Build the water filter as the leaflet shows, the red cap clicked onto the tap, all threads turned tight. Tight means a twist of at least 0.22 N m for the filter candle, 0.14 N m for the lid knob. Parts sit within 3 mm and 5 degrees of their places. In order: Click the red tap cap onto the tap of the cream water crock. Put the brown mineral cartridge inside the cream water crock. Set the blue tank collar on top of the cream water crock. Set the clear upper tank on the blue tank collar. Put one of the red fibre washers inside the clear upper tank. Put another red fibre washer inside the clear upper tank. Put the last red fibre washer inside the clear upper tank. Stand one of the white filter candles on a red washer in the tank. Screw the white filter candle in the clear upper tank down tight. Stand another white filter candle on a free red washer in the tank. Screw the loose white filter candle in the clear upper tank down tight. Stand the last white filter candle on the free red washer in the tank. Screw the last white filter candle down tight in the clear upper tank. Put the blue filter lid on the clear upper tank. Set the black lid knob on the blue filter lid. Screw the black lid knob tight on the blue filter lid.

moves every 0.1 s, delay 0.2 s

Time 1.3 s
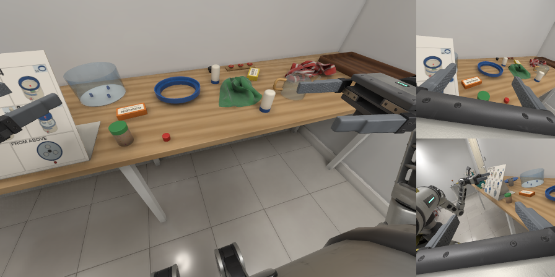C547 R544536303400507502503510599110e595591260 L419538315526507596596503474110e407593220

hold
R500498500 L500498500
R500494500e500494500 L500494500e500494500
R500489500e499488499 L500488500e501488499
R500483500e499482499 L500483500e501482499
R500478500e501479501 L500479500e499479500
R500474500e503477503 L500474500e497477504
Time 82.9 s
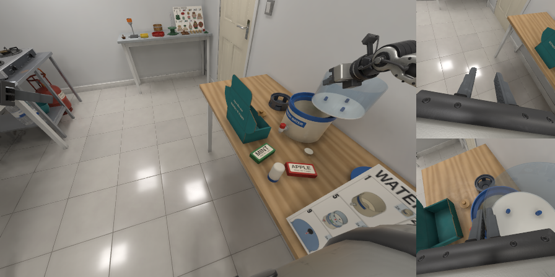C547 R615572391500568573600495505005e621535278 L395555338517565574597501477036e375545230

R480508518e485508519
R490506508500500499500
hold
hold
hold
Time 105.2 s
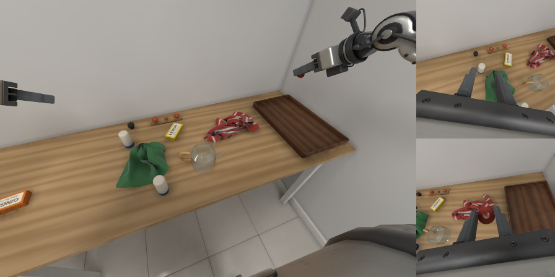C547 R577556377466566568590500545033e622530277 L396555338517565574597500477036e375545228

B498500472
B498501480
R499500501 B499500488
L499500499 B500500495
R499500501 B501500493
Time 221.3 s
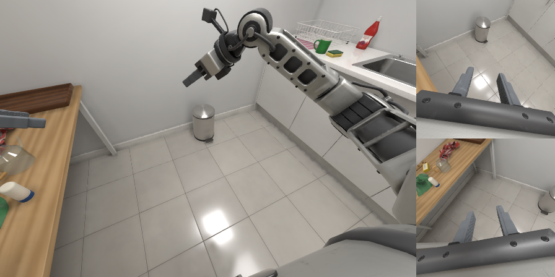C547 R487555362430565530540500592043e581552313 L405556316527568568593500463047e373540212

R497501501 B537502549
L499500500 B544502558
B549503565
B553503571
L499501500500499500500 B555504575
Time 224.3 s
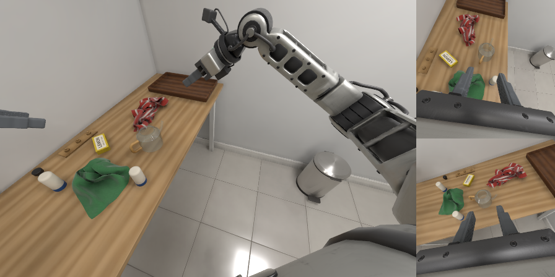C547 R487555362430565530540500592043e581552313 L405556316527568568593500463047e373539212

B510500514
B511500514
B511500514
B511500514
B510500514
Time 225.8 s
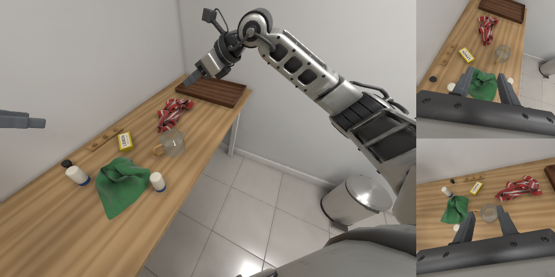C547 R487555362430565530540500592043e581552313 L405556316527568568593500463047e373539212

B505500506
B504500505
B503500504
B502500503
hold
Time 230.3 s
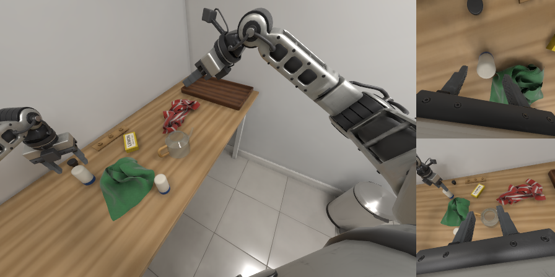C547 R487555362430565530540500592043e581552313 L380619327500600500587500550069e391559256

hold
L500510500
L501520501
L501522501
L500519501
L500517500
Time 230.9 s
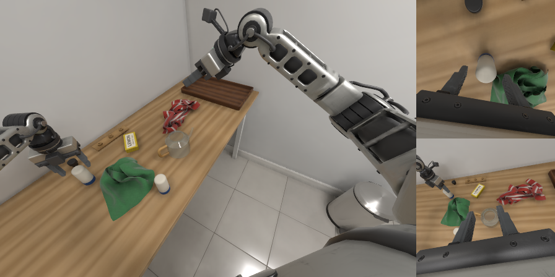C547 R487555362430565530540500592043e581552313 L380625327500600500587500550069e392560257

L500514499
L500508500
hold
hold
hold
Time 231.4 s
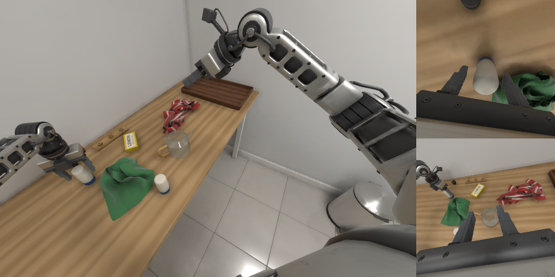C547 R487555362430565530540500592043e581552313 L380632327500600500587500549069e395563258

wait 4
L500499499
L500499499500500500460
L501500499500500500460
L501501500500500500460
L500501500500500500490
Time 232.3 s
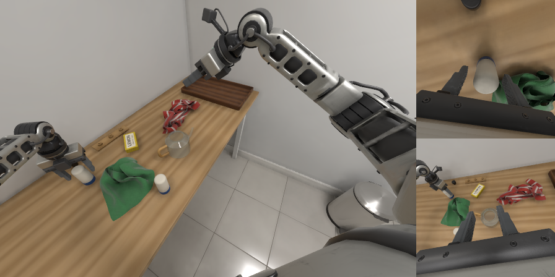C547 R487555362430565530540500592043e581552313 L380631327500600500587500549068e394563258

L500501500500500499490
L500501500500500499490
hold
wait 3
R497499496499498496500 L500492501503501500500
R493501490498496492504 L500484502507502501500
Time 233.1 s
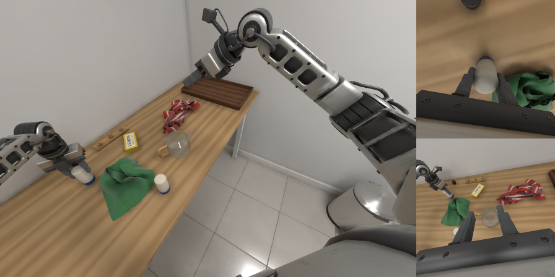C547 R487555362430565530540500592043e581552313 L380631327500600500587500550041e394563258

R487515480497495490500 L500478503512503501500
R482533473497494489504 L502474504515506501500
R479541470497493488500 L505464506516509502500
R479541470497493487504 L508455507515511503500
R480540470498494488500 L509450507513512503500
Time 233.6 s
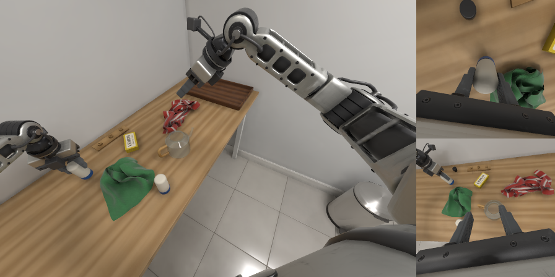C547 R482562354438575522533499594051e576551315 L381623329499599516590494544041e387562248

R480541470498494488504 L510449507513513503500
R480541470497493488500 L510448507513513503500
R480540471497493488504 L510448507513513503500
R480540471497494488500 L510449506513513503500
R480540470497494488504 L510449506514513503500
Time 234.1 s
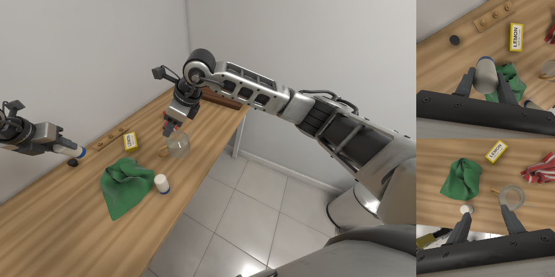C547 R470585337456589511520497598059e563556317 L386596332500591542598491520041e380555238

R481539470498493487500 L510448506514512503500
R482539472498493487500 L511448506513512503500
R487537479498494486500 L511448506513513503500
R493534485498495484500 L510452506513513503500
R498526492499497486500 L508472504512510501500
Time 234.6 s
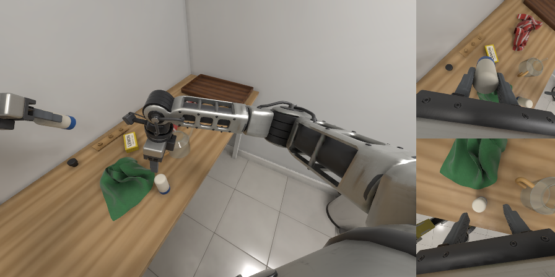C547 R460607322477597503507499600067e544561315 L391567335507578563600495495041e377548234

R501517498500498489500 L505493502509508500500
R502508501500499494500 L502502501
hold
R500500500500500500500 L500500501500500500500
R500500500 L500500500
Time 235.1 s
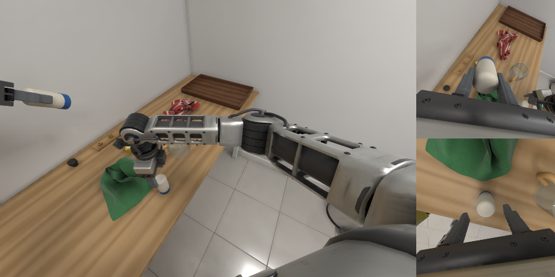C547 R458619317499600500501500600067e530561311 L395555337517566573597500477041e376547231

R500502500
R501511500
R501520499
R501522499
R500520500
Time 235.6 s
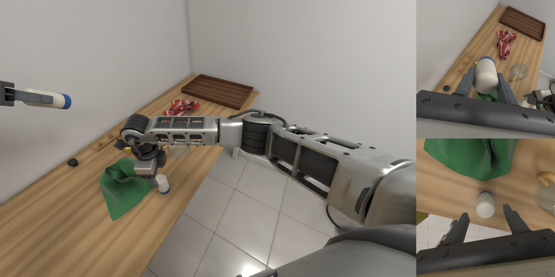C547 R458621318500600500501500600067e530562311 L395555337517566573597500477041e376547231

R500517500
R500514500
R500508500
hold
R500500500
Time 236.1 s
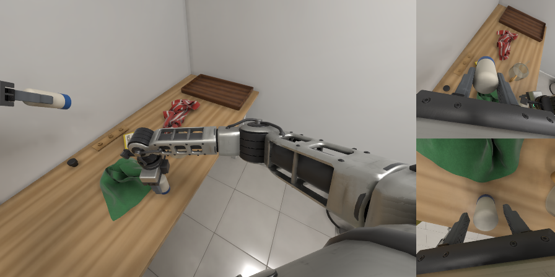C547 R459631317500600500501500600067e529566308 L395555337517566573597500477041e376547231

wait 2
R500499500
R501499500500500500460
R501499500500500500460
R500500500500500500460
R499500500500500500490
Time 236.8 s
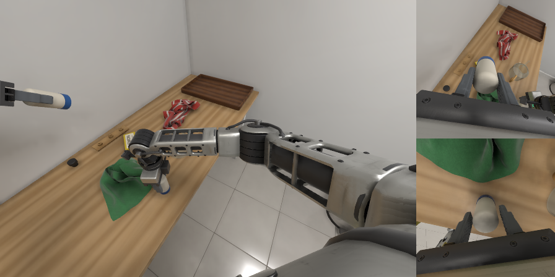C547 R459632317500600500501500600052e530566308 L395555337517566573597500477041e376547231

R499500500500500500490
R500500500500500500490
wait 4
R499486500500500502500
R500471500500501505500
R507460505501503508500
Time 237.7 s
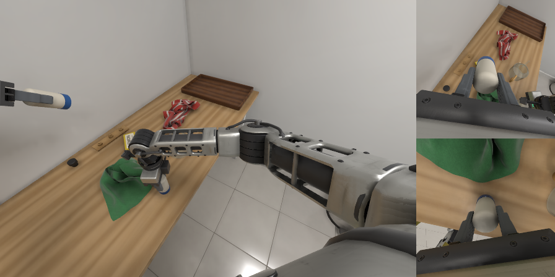C547 R459632317500600500501500600041e529566308 L395555337517566573597500477041e376547231

R515455510501504511500e538493513
R521454513501504513500
R524456514502504513500
R525456515502504513500
R525456515501504513500
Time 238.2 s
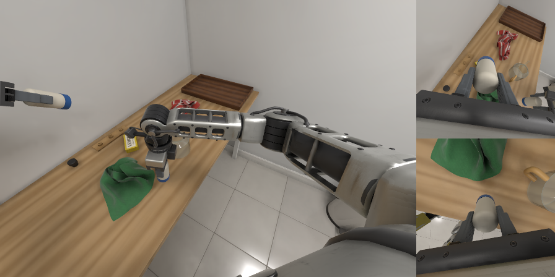C547 R464611321483598502506499600041e545562314 L395555337517566573597500477041e376547231

R525456515501504513500
R525456515502504513500
R525456515502504513500
R525456515502504513500
R525455516502504513500
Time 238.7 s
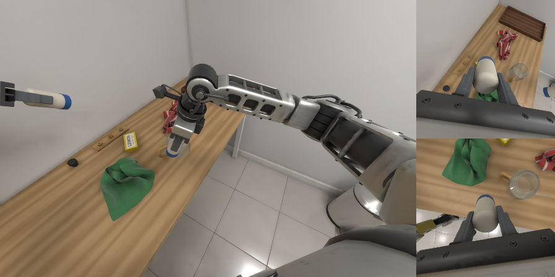C547 R478587329459591508515498599041e569556315 L395555337517566573597500477041e376547231

R526455516502504513500
R526455515502504513500
R524459515501504513500
R518475511501503511500
R511492507502503509500
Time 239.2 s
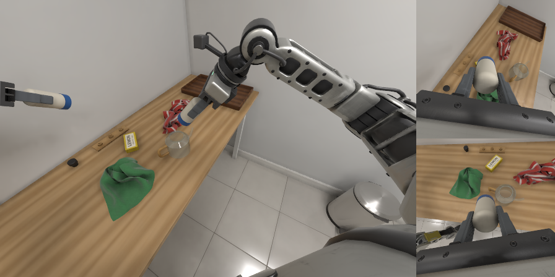C547 R492562338439578515523499597041e588550310 L395555337517566573597500477041e376547231

R505500504
hold
R500500500500500501500
hold
hold
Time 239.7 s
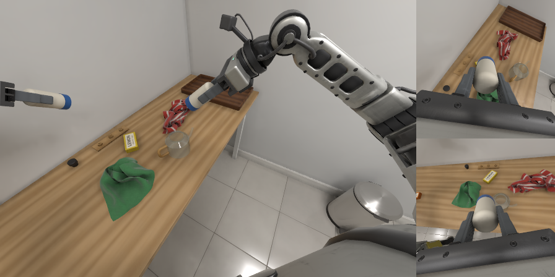C547 R498556341430569520527500596041e596550305 L395555337517566573597500477041e376547231

hold
B496500505
B488500514
L500499499501500500500 B478500525
R499498498 L499498497 B469499534
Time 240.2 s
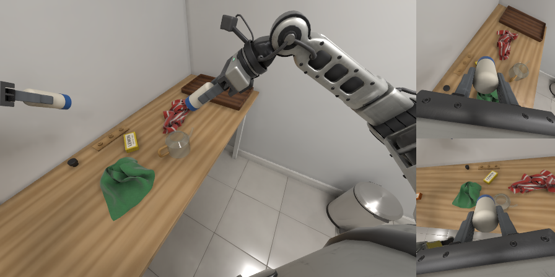C547 R498556341429568519527500596041e596550304 L395555337517566573597500477041e376547231

B462498543
R500499499 L500499498 B455498551
B449497559
B443497565
R500499499 B439496570
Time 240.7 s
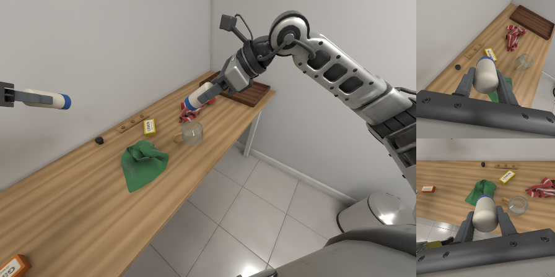C547 R498556341429568519527500596041e596550305 L395556337517565574597500477041e376547230

L500499499 B435496574
L500499499 B433495577
B431495579
B431495579
B433495578
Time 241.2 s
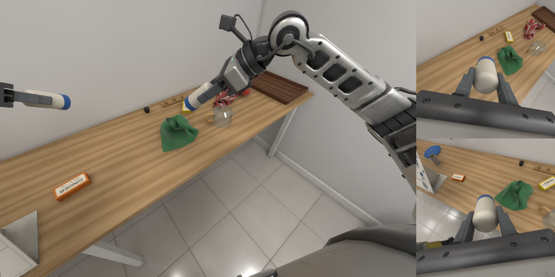C547 R497556341429568519527500596041e596550305 L395556337517565574597500477041e376547230

B435495575
B438495571
B442496566
B448497560
B454498553
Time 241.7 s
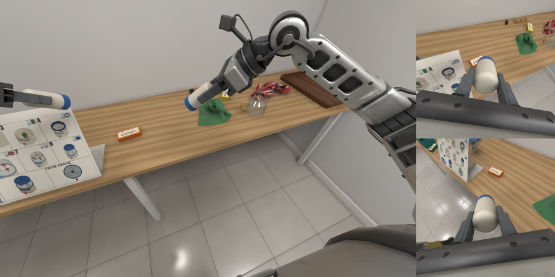C547 R497556341429568520527500596041e596550305 L395555337517565574597500477041e376547230

L501500502 B461498546
B468499537
R501500501 B477500527
R501500501 B485500517
R501501501 L501501503 B494500507
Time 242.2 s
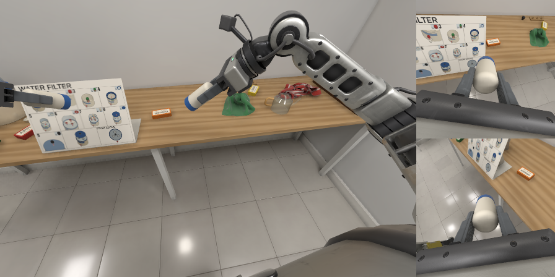C547 R497556341429568520527500596041e596550306 L395555337517565574597500477041e376547231

B502500504
R501500501 B509500509
B515500517
B521501525
R499500501 L499500499 B527501532
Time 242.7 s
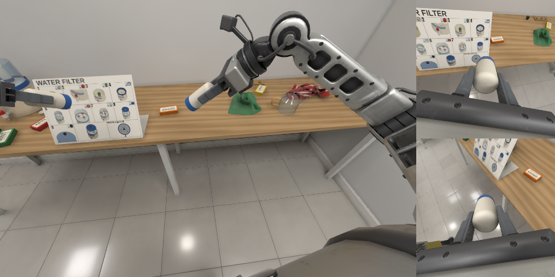C547 R498556341429568520527500596041e595550306 L395555337517565574597501477041e375547231

B532501538
B538501545
R499500500 L499500500 B543502551
B548503557
B552503562
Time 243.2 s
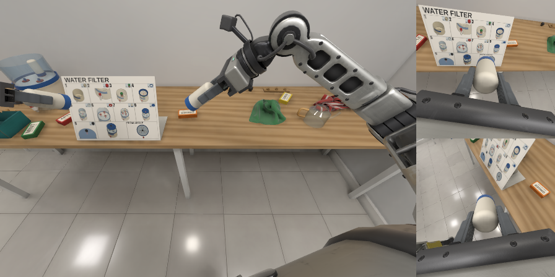C547 R498556341429568519527500596041e594550309 L395555337517565574597500477041e375547230

B556503566
B560504570
L499500500 B563505574
B566505578
B568505580
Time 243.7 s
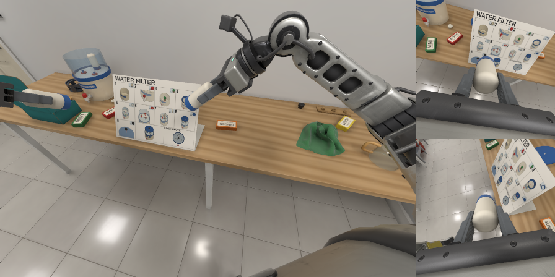C547 R497556341429568519527500596041e596550305 L395555337517565574597500477041e375547230

B569505581
B569505582
R499499499 B570506583
B570506583
B569505582
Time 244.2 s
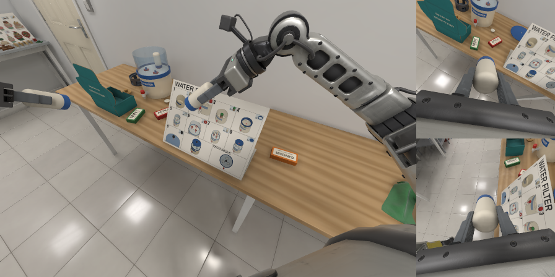C547 R497556341429568519527500596041e596550305 L394555337517565574597500477041e375547230

B567505580
B565505577
B563504574
B560504571
B557503567
